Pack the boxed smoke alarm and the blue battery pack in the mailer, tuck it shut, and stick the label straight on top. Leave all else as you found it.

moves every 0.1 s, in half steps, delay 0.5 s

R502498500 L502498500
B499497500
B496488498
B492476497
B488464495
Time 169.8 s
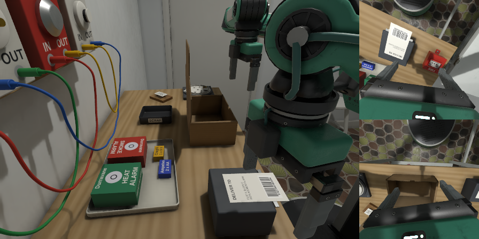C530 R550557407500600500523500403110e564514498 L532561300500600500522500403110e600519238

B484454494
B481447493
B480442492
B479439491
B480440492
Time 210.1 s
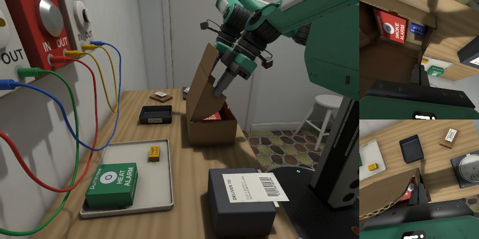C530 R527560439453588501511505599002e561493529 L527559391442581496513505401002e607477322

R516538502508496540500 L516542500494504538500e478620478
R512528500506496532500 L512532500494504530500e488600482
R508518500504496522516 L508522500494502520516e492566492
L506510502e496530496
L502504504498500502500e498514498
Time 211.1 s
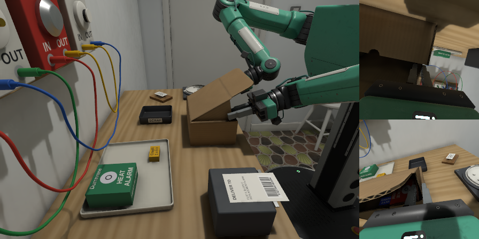C530 R536577440409541499501505600018e555502510 L536576391404529498504505400018e600516310

hold
R502498500 L502496502
R506490502500500498500 L506492502498500496500
R514482502502500494500 L514484500498502492500
R522470504502498486500 L522472500498502488500
R528460508504498482500 L528464496498502482500e524452486
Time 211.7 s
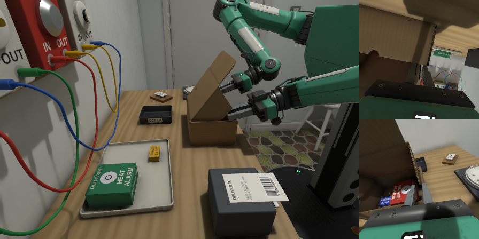C530 R536577440409541499501505600018e555502509 L536576390404529498504505400018e600516310

R524460524504498482500 L526464482496502482500e536450478
R515470544502498486500 L520470462498502486500e554462463
R501478572500498492500 L509476436e575480445
R489482590500496494540 L503476420500500496482e591500433
R473484586498486486540 L501460426498500490500e591492443
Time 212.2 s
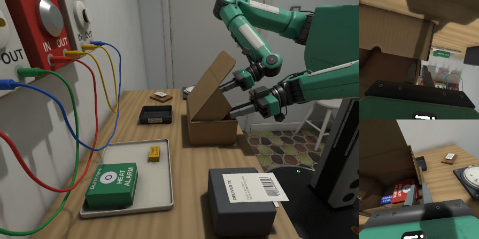C530 R538574440411546499501504600018e556499512 L539573390406534498503504400018e602513309

R459484570496476478540 L505440448498500484500e576464467
R449490543494462468540 L510420492500498474500e544424499
R444496515492452460536e567520607 L516410526500498464500
R444500497490448460500e539532566 L517410548500500460500
R446502487488448462500 L519418556500500460500
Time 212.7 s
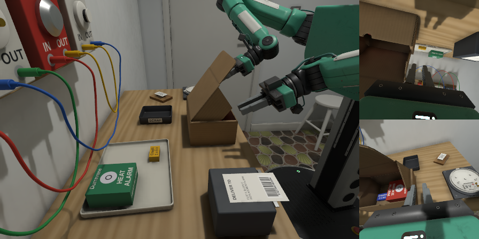C530 R540566454417555498499502600023e563492533 L542566378410544499502502400008e618505297

R450498483486452466500 L515432562500500460500
R452494479484454470500e478548496 L509444570500500462500
R454494477484452470500e460588490 L501450578502500462500
R454496477480446466500e448600473 L491460594501500458500
R454492471476442466500 L483468604501500456500
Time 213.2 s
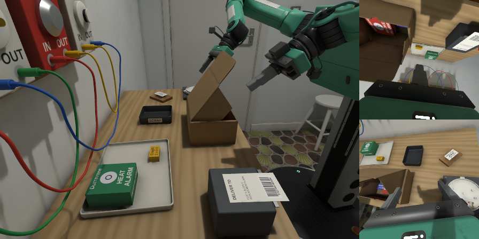C530 R527565463443576470466512593099e581495565 L545546376424565499502500400000e630486298

R456488459472440466500 L481476606501500456500
R465488450468442466500 L483482594502500462500e425498601
R483494442466446468500 L489488568502502472500e447502575
R501502436468450470500 L496490540502502484500
R519512428474458476500 L502494516500500492500
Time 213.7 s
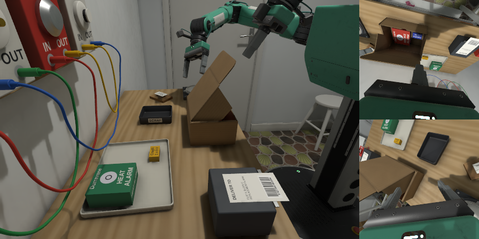C530 R513564458488581443437538568099e575510564 L546531396453588499502500400000e619469317

R527520426480470482500 L504498502
R523518440488484490500
R512514458
R506506480
R504500494500500500500
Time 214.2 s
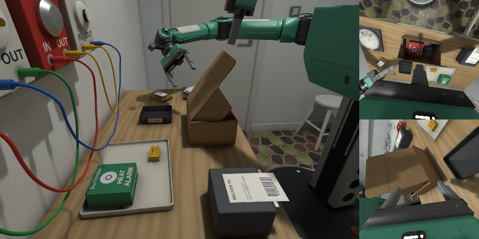C530 R505563445544557431433572516099e557527536 L541527418482598500501500400000e602467339

L502498500
hold
R502498500
hold
L504498498
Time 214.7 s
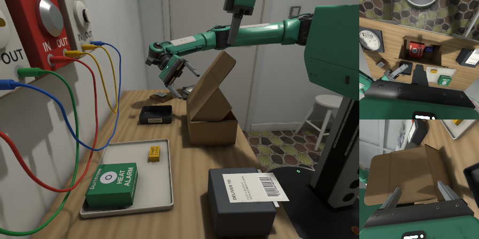C530 R509567432559546434438579499099e553535521 L542527418483599499501500400000e602467340

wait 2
L502498498
R504500498 L500504500
R506502494 L498512502
R506504488 L496524506
R506504486 L496532508
R508506484 L500534506500500502500
R508506484 L506534502502500506500
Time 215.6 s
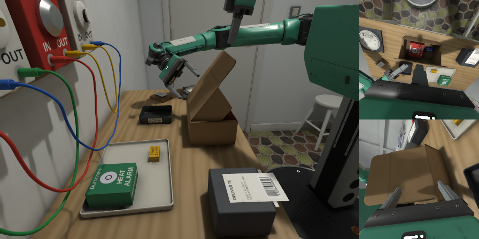C530 R509567432559546434438579499099e553535521 L542527418483599499501500400000e602467340

R510506482500502498500 L520532500502500512500e506500488
R510506482 L530536498500500518500e514492486
R510508484 L536542498500500522500e516490488
R508510484 L534548498500500526500
R512516482 L530556498500500530500
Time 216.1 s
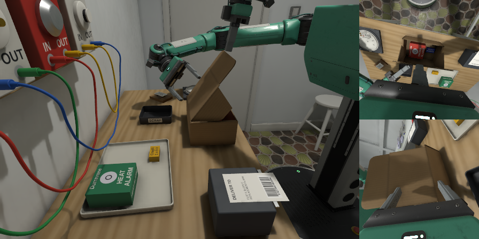C530 R510569429559546434438579499099e553536519 L540534420483598499501499400000e599470341

R516520480500498502500 L524562498500500532500
R520518482 L512570498500500534500
R520512488500498500500 L502572498498500536500
R518508492500498500500 L492566500500500534500
R516506494500498500500 L484560500500500532500e460530530
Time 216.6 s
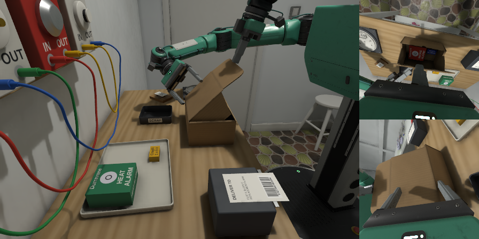C530 R511571425559546433439579500100e553537518 L548543420466594500501500400000e603467338

R514506496500498500500 L476554500500500524500e460536526
R512504498500498502500e500496498 L472546500500502518500e462540518
R510502498502498502500 L468536498e472534510
R510502498502498502500 L466530498500500504500
R508502498500498502500 L472522498
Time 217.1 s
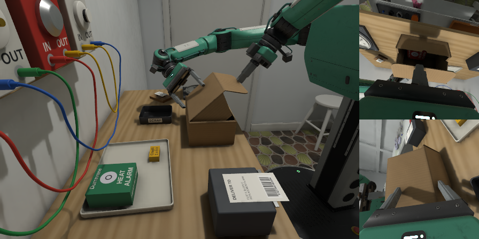C530 R513573423557548433436577500100e553538518 L552560420440580499501500400000e600468342

R506500500500500502500 L480512500
R506500500 L490504500
hold
hold
hold
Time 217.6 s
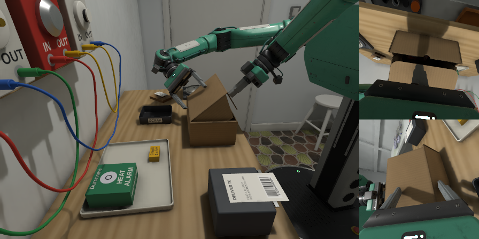C530 R514574422556549433434575500100e553537520 L544572419430571500500500400000e592476346

R506502500500498506500
R508504500500498512500
R510506500500500522500
R510508500502500532500 L504500500
R510510500502498538500 L508498500
R510514500502498540500 L512496498
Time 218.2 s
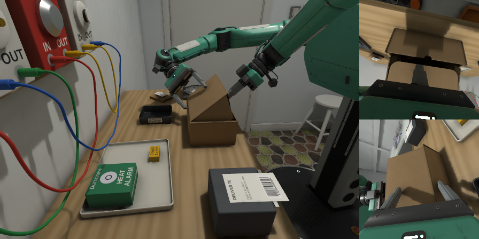C530 R514574422555549433433574500100e553537520 L541574420429571500500500400000e591478347

R510516500502500542500 L524486498
R508516500500500542500 L536474494500500502540
R508514500500498540500 L542468472498502502540e530472472
R506514500502498536500 L537468440492506502539e547468449
R504512500502500532500 L517474406480518504500e557484415
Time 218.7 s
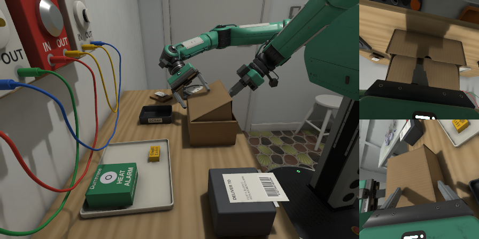C530 R516576422544560433419559500099e555534527 L542574420430571500500500400000e591478347

R504510498500500528500 L497488384470530506500e560530373
R502508498500500520500 L483498376460538508500e564572351
R502504500502500514500 L478504370454542509500e576594349
R500496502502500508500 L479506370450542511500e588598363
R498486508502500504460 L481508372448542511500e599602379
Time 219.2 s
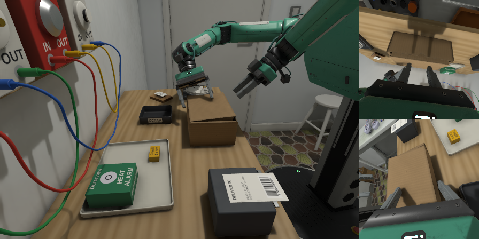C530 R517580422520571433404527499100e557530536 L550568414429570499498497400049e598473340

R496468514504504498460 L489510374446540511500e611604393
R498454518508512492460 L497508374446540511500e625604407
R498460518516524484462 L511508376446540511500e633602428
R498474518526538474500 L523514378446538511500e641594444
R498482518532548470500 L537520380444536511500e644580462
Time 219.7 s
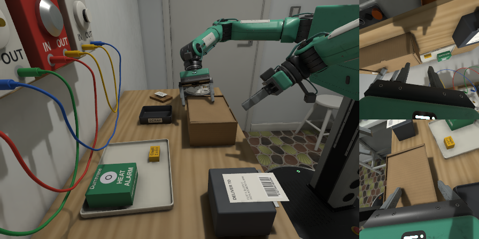C530 R517581422508574433401511500100e559528539 L546567381423564500468462413049e617489304

R498486516532552470500e496430460 L547524391446534509500e640568478
R498488518532554472500 L553530411454528507500e624552493
R498488518532558474500 L549534431466520508500
R498488518532560478500 L524530458482512504500
R496488518532560482500 L502526480492504500500
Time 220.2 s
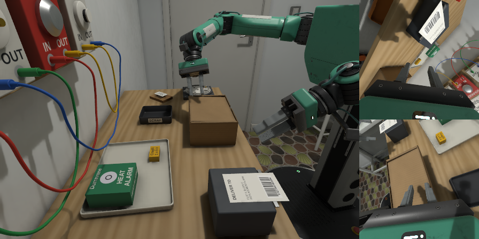C530 R516573426506581441404521519030e559517539 L546570348417556500449425458049e652516281

R496488518532562486500 L492512496
R498488518532562488500
R500484518530562492500 L502498502
R502484516528558496500
R500488514522546498500
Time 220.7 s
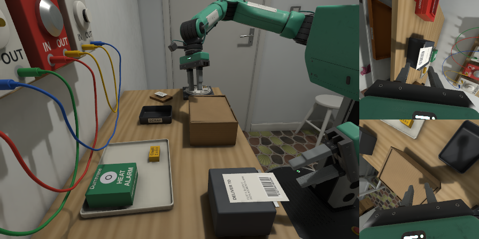C530 R515570430504594465434528570030e559500528 L557578325413550500450413499049e682529279

R498492510516530500500e504480464
R500496508508516500500e502488476
hold
hold
hold
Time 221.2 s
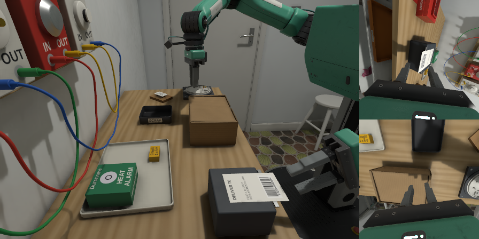C530 R514567435500600493485507599030e561487515 L556580325414550499450414500049e681528279

L502496502
hold
R502500504
hold
hold
hold
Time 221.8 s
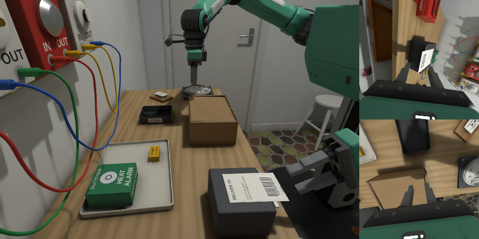C530 R513566436500600500500500600030e562484511 L556580325414550499450414500049e681528279

L492496498
L482494496
L468496496
L460496498
L462496502
L472496504
L488496502
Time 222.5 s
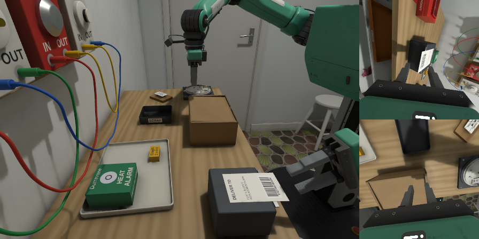C530 R514566436500600500500500600030e562484511 L555580324414550499450414500049e680528279

L498496502
hold
L502498502500502502460
L502498502500502502460
L502498502500500500460
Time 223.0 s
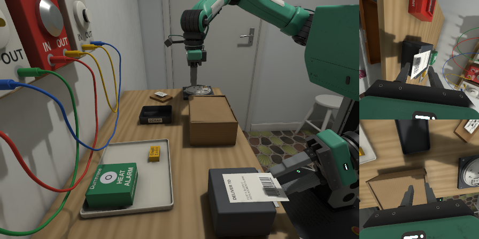C530 R513566436500600500499500600030e562484511 L546580324414550499450414500049e671525278

L502496502500500500474
hold
hold
hold
hold
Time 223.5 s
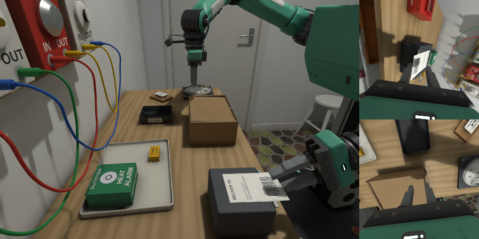C530 R513566436500600500499500600030e562484511 L546580323413550500450413500026e671526278

hold
hold
L500498504
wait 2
L500490504
L502480504
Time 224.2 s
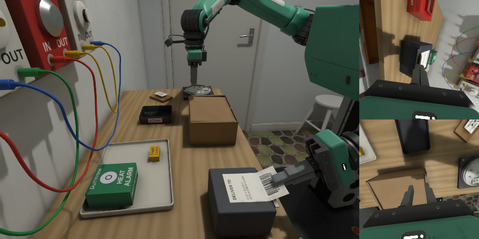C530 R513566436500600500500500600030e562484511 L546580324413550500450413500000e671526278

L508462504500500500500
R502498504 L520446504
L534434510
L540432522
L525442548
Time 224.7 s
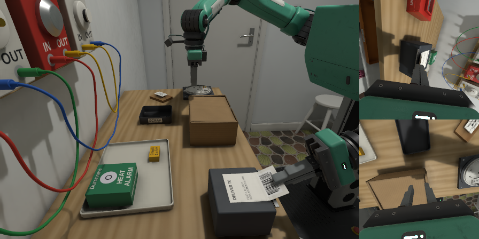C530 R513566436500600500499500600030e562484511 L546579324413550500450413500000e670525278

L501460576
L475480600500502500500
L457492610
L453496615498502500500
L457496618498504500500e352462536
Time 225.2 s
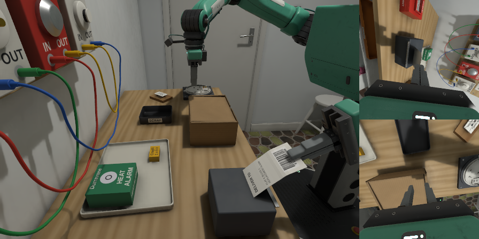C530 R514566436500600500500500600030e562484512 L553564327413550500450413500000e679526278

L463494620e357464546
L467492622e359470558
L468490624500502502500e365476570
L469488622e375480577
L469486622e381480587
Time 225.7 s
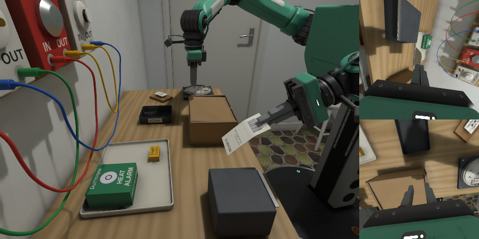C530 R513566436500600500500500600030e562484511 L544561354414550501450414501000e653518281

R504498500 L469486622e389480597
R506500496500502500500 L475494616e403488597
R510502488500504500500 L485502608e417498593
R512508472500506500500 L505520584e437514575
R514514458 L521538558e455526553
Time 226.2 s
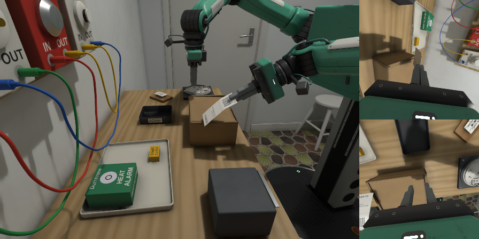C530 R513566436500600500499500600030e562484511 L535559386413550502450413501000e617510297

R513518444 L528550528e474532528
R509520436 L526552510
R509522438 L520546500
R507518446 L516536500
R506514460 L512522500
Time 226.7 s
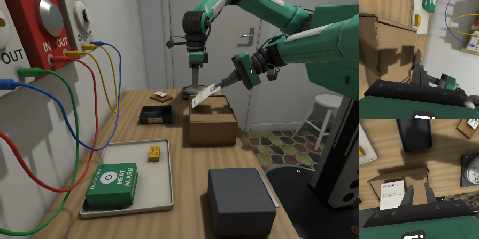C530 R515568432500600500503500600030e562484509 L531561412413550502450413502000e592508321

R504508476 L508512502
R502502488
hold
hold
hold
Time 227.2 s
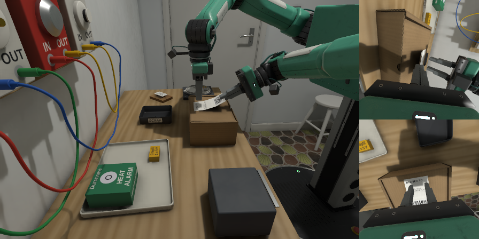C530 R517573417500600500503500600030e560488495 L536573415413550503450413501000e588516325

R502512506
R502526510
R502530508
R502524504
R502518502
R502512500 L502498500500500500514
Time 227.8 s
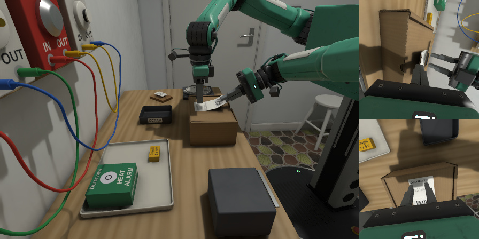C530 R517574415500600500503500600030e559489492 L536574415413550503450413501000e588518325

L500496500
R502506502 L502494500
R502492502 L506490500
R508480500 L516488500
R538478498 L532480500
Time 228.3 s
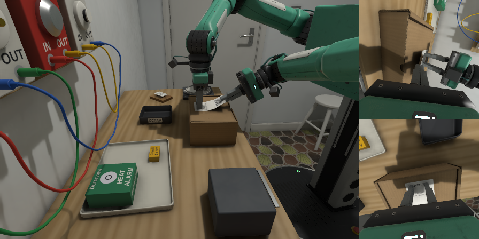C530 R517580416500600500503500600030e558492493 L536574415413550503450413501000e588517325

R566490499 L546472497500500498540e508478494
R554512501 L554466483500500492540
R522526500 L554468465498500484540
R502524500 L547474443498500476540
R500506500 L539480422500500470540
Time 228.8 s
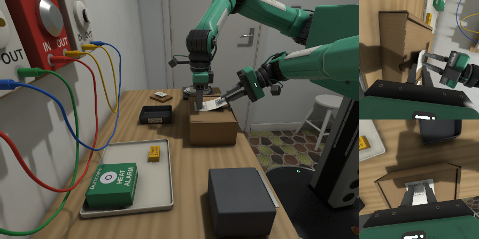C530 R517579416500600500503500600030e558491493 L537572414413550503450413501014e588517325

R500492500 L525484408500500470526
R506478500 L509488402500498470500
R536478500e512476502 L501490406500498472500e591488429
R566492501 L499490414498500476500e583492443
R554514501 L501492434498500484500e560496461
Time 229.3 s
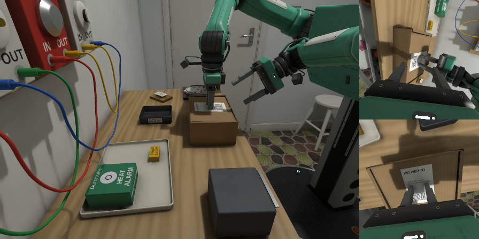C530 R527581416500600500503500600030e559489494 L550565407419559502441419502083e596509316

R520526500 L501496456500500490500e536500480
R502522502 L498500480500500494500e516504490
hold
hold
hold
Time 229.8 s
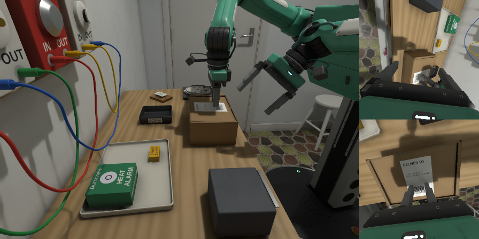C530 R533578415500600500503500600030e562484495 L553562382437578502422437502109e620505296

R500500502
R500490504
R500474506
R504458512498502500540 L502496502
R508448530500502500540
R507446552500500500540
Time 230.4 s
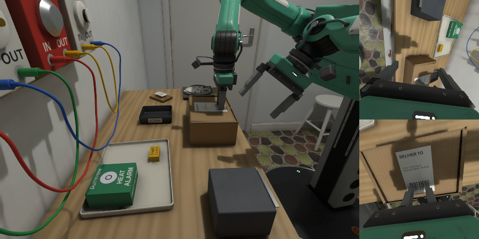C530 R536581415500600500503500600030e561485494 L553562376441581502419441502109e626506293

R509448576500500500540
R513452592500500500540
R515452602
R515456602
R515460596e535482586
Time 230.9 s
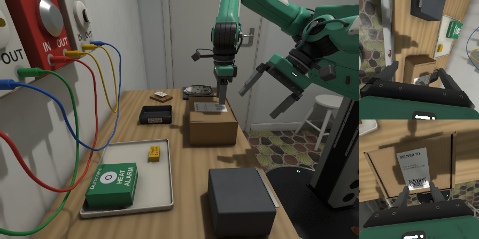C530 R536574418500600500504500600066e563481498 L553562376441581502419441502109e626506293

R513466582e533486570
R509476558
R506484536
R502492518
hold
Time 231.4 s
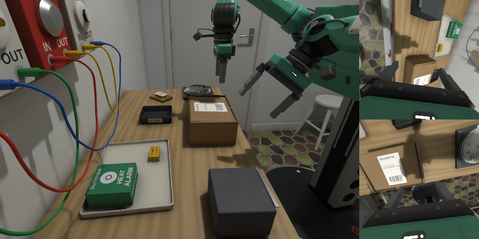C530 R539561441500600499503501600097e570473523 L553562376441581502419441502109e626506292

hold
hold
hold
hold
hold
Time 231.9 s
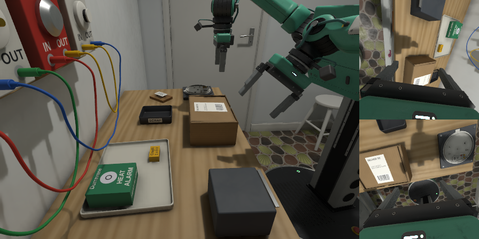C530 R541556454500600500503500600110e576471535 L553562377441581502419441502109e626506293

hold
hold
hold
hold
hold
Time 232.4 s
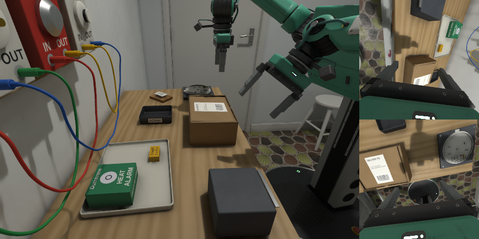C530 R541556455500600500503500600110e576471535 L553562377441581502419441502109e626506293

hold
hold
hold
hold
hold
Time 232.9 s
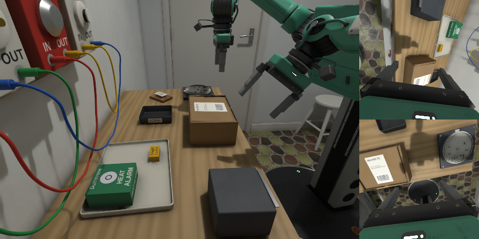C530 R541556454500600500503500600110e576471535 L553562376441581502419441502109e626506293

done
